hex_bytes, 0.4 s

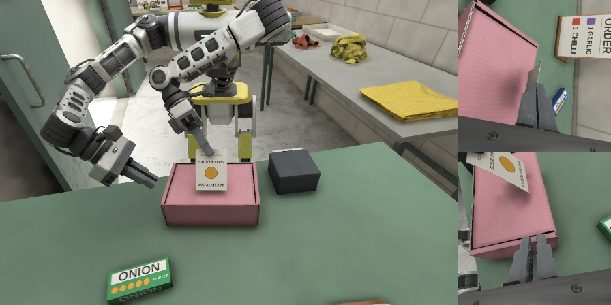R -195 404 405, 71 71 -2, -3 0 -100, 7. L -58 358 456, 52 63 -58, -2 -67 -74, 0. Base. Camera 537, -1 62 78, 100 2 0

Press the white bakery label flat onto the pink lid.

9B58599BA8128027ECEBE78A6C689F80A8127EFFFD800800800
